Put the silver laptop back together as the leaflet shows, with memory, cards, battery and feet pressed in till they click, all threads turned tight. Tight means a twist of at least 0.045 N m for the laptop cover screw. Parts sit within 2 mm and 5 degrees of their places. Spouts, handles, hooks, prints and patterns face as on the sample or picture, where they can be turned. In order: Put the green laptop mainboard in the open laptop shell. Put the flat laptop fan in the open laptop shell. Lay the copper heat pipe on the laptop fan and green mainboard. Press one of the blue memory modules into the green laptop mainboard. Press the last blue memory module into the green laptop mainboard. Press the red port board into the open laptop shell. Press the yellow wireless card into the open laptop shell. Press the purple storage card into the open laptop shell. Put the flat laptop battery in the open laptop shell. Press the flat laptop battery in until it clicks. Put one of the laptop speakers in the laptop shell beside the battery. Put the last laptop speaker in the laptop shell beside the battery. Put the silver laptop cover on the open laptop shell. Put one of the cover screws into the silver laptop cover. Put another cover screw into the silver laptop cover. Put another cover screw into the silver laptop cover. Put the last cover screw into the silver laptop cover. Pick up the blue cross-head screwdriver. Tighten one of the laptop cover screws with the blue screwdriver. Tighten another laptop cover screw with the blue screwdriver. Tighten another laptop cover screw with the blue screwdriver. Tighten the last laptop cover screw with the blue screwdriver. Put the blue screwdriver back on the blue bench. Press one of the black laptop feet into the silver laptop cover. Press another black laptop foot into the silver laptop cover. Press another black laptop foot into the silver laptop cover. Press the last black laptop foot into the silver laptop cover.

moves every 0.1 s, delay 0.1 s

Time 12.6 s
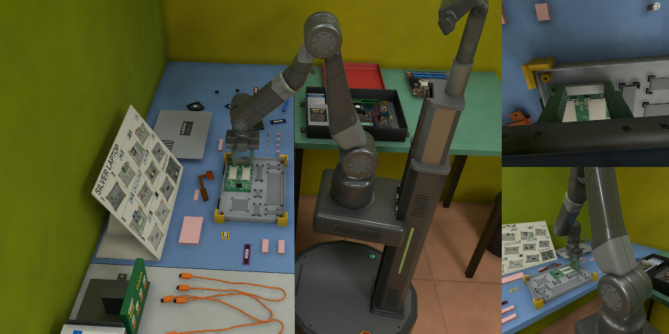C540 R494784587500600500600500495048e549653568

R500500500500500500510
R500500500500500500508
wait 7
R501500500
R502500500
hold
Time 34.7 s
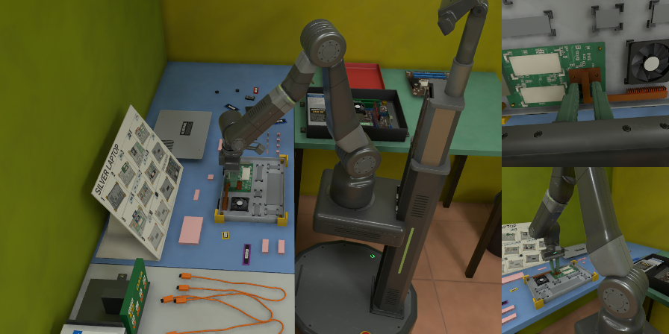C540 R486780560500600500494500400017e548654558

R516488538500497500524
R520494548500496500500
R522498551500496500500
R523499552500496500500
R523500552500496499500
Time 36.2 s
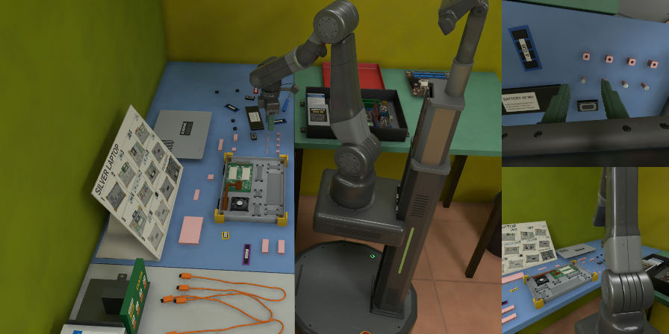C540 R519776637500600499515499401041e560651585

R520504548501496499500
R517508541501496499500
R511512526
R505513511
R501509502
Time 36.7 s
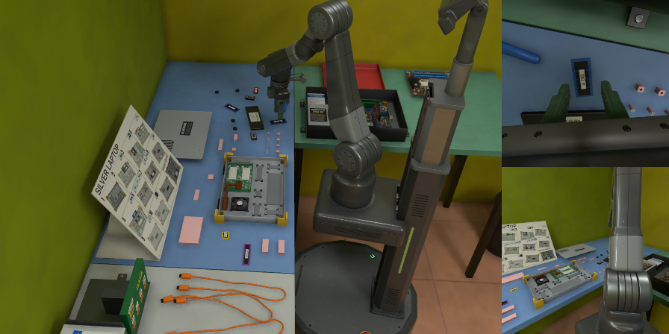C540 R528780657500600499521499402041e558655598

R500503499500500500500
R500500499
hold
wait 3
R500499498
hold
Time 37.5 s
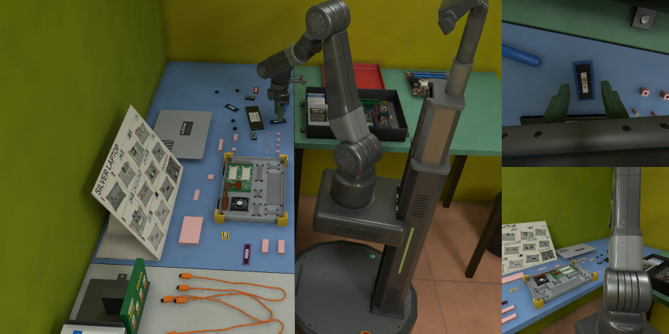C540 R528782657500600499521499402041e556656600

hold
R501500499
hold
R500501499
R499506500
R499512501501499501500
R500514500
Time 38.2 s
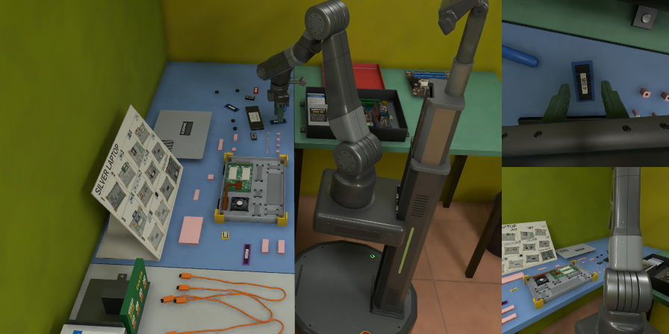C540 R527784657500600500521500402041e556657601

R500512499
R500507499
hold
hold
R501500499500500500460
hold
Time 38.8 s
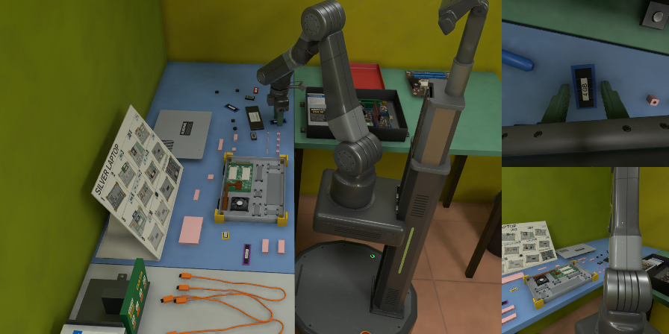C540 R527788657500600500522500402041e553658603

hold
hold
hold
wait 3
R500491499
R500481497500499500500
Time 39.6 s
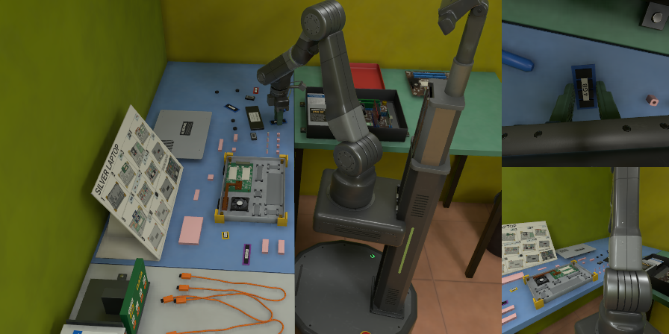C540 R527788657500600500522500402028e553658603

R496472486500494500500
R490470473500488500500
R486479459500482500500
R483492451500479500500
R481499448500477500500
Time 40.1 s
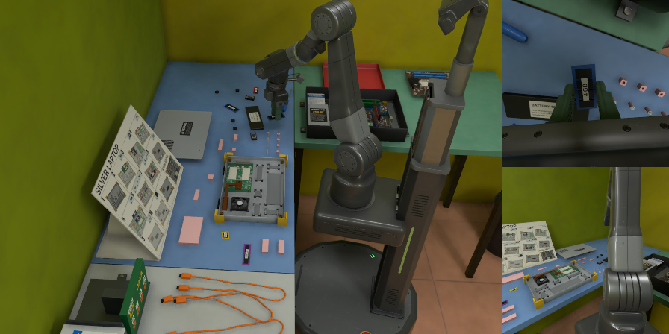C540 R524776647500600500537500407028e560653591

R481500448500477500500
R481500448500477500500
R481499448499477500500
R481500447499476500500
R482500447499477501500
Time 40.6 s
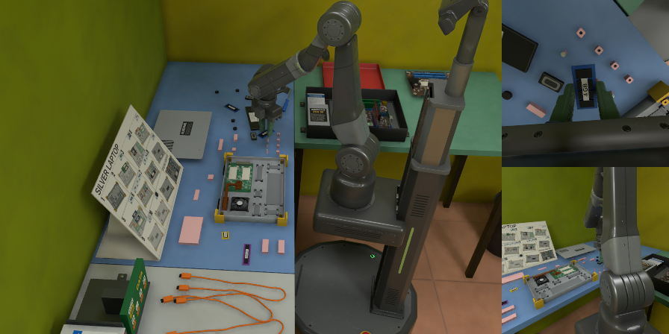C540 R513776620501600501572500431028e562650578

R481500448499477501500
R481500448499477500500
R481500448499477500500
R481500449499477500500
R482502453499479501500
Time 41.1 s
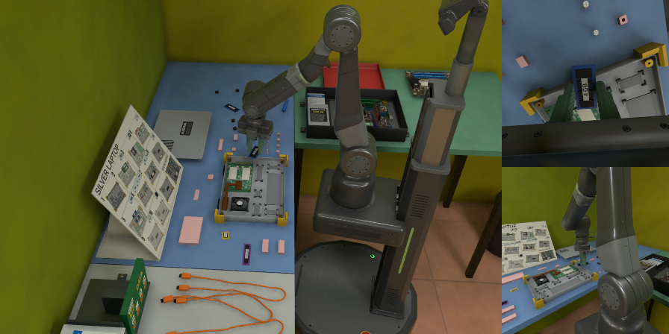C540 R503776592500600501595500467028e562649569

R485505459500482501500
R491509474500488500500
R495511489499495500500
R498508498
hold
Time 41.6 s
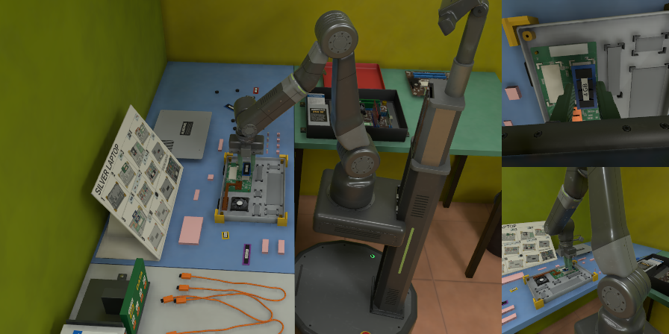C540 R497779575500600501600500494028e556651564

hold
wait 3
R501500501
hold
hold
hold
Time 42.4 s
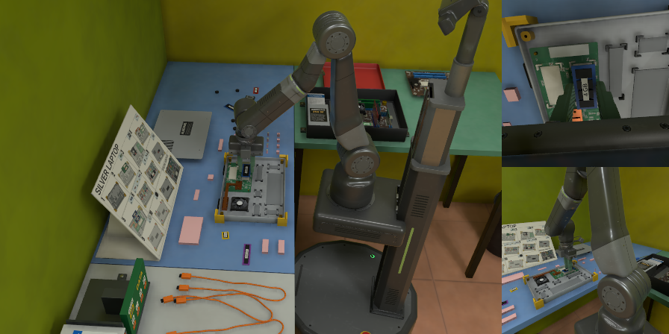C540 R497780575500600500600500493028e556651564

R500503500500499500500
R500507500
R500507500
R500505500
R501504500
R501503500
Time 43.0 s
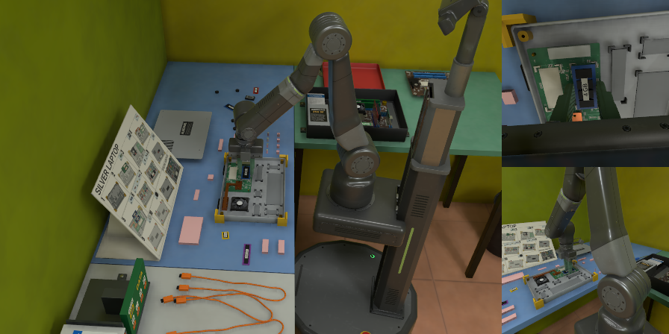C540 R496783575500600500600500494028e553652563

R501504500
R501506501
R501508501
R501510501
hold
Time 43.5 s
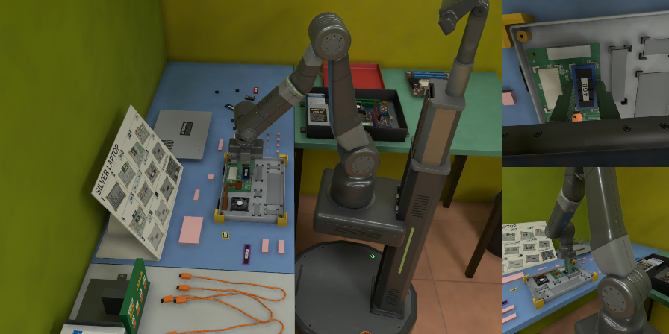C540 R496783575500600500600500494028e552652563

hold
R501513500
R501515500
R501515500
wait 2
R501508500
R501503500
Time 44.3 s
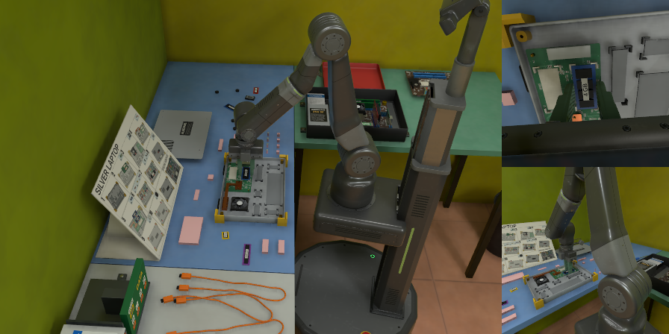C540 R496784575500600500600500494028e552652563

R501501500
R501500500500500500510
R501499500500500500505
hold
hold
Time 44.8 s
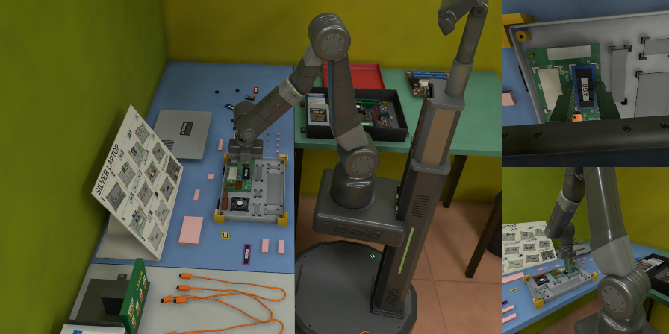C540 R496784575500600500600500494030e552652563

hold
hold
hold
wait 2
R500491501
R500483504500502500500
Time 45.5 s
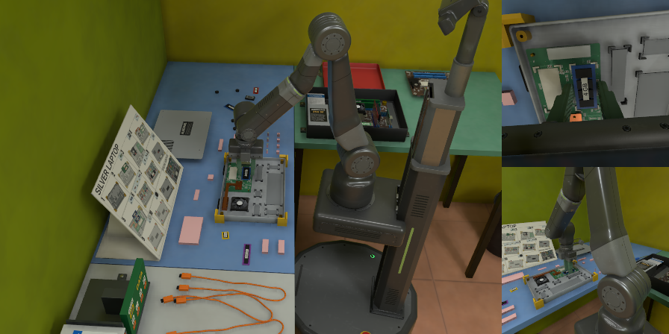C540 R497783575500600500600500494033e553652563

R498482517500511500500
R495485533500520500509
R494492545500526500500
R493497550500530500500
R493500552501532500500
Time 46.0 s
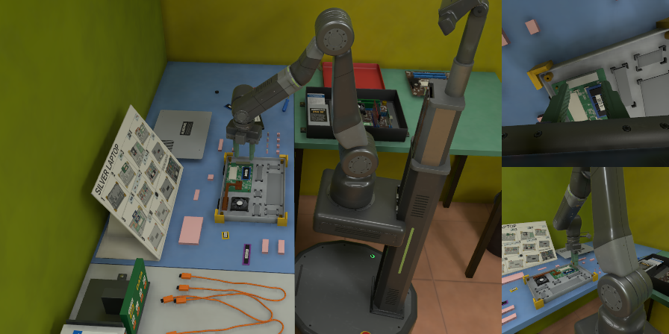C540 R494776590500600499593500464042e556651568

R492500553501532500500
R493500553501532500500
R492500553501532500500
R493500552500532500500
R493500552500531500500
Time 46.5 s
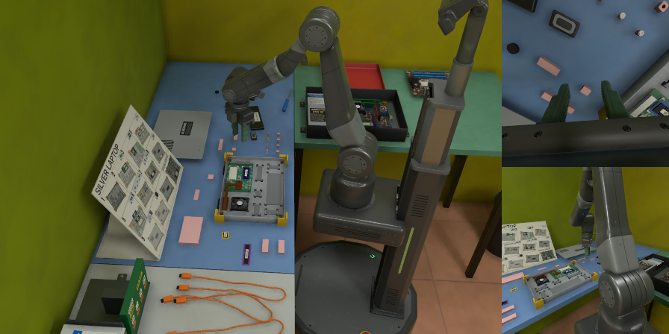C540 R490776618500600500557500418042e548654579

R493500552501531500500
R492500552501532500500
R493499552501532500500
R493499552501531500500
R493499552501531500500
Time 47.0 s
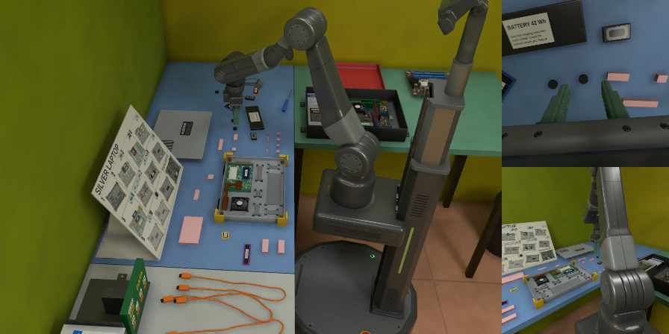C540 R486776646500600500501500400042e540661593

R493500552500532500500
R493499551500532500500
R493500549501530501500
R494504543501526501500
R496508534501521500500
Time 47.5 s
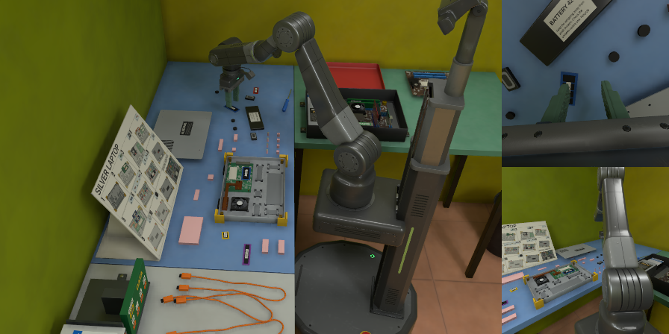C540 R482776674500600500447500415042e533671609

R498511520500513500500
R499512507
R500507500501501500500
R500502499
hold
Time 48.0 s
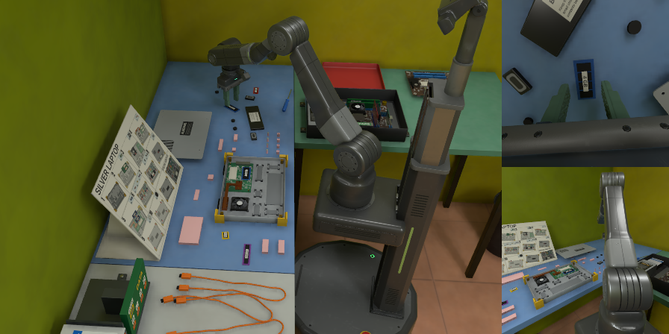C540 R481781681500600500434500425042e530677617

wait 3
R501498498
hold
R501499498
hold
hold
R501506499
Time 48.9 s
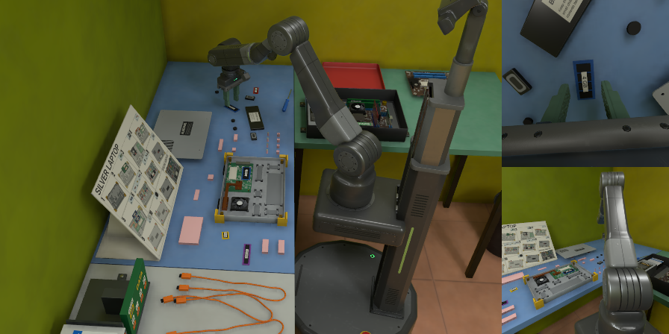C540 R481781681500600500434500425042e530677616

R501513500
R500516500
R500513500
R501507499
hold
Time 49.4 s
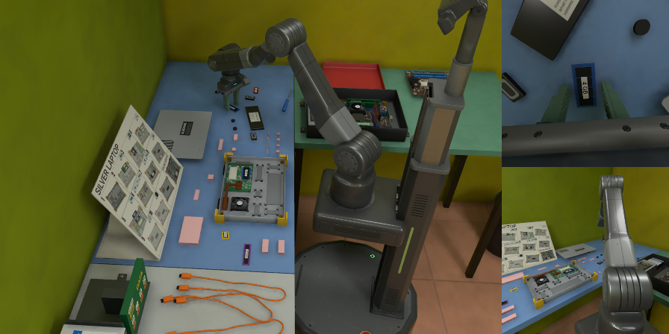C540 R481787682500600500434500425042e528680618

hold
R501499499500500500460
R501499499500500500460
R501499499500500500460
hold
R500499499500500500471
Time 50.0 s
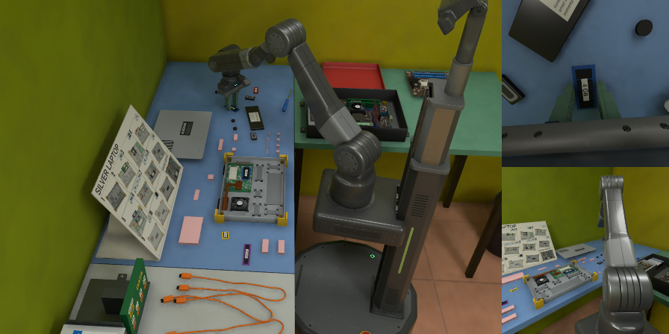C540 R481788681500600500434500425028e528680618

hold
hold
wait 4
R501491499
R501481497500501500500
R501472487500503500500
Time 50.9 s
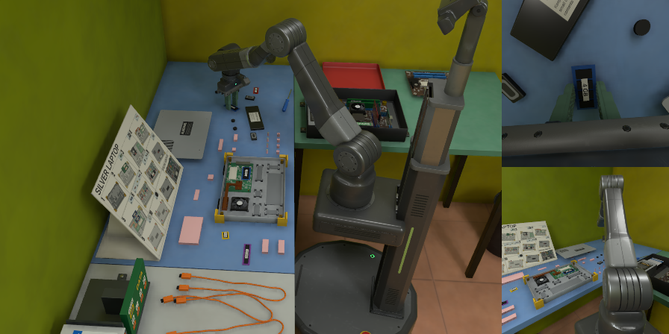C540 R481786681500600500434500425028e528679618

R502469473500506500500
R502478459500510500500
R503490451500512500500
R502498448500513500500
R503499447500513500500
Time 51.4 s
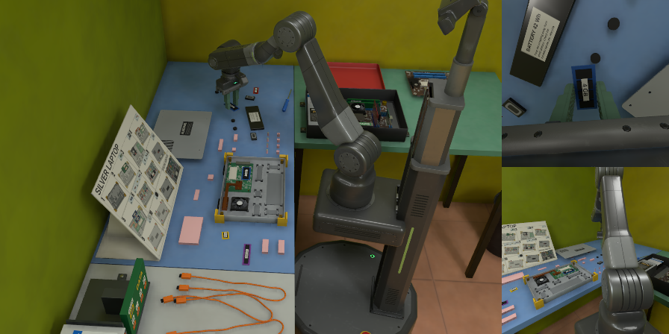C540 R482776663500600500423500436028e534669606

R503499446499513500500
R503499446499513500500
R503499447500512500500
R503499447500512500500
R503499447500513500500
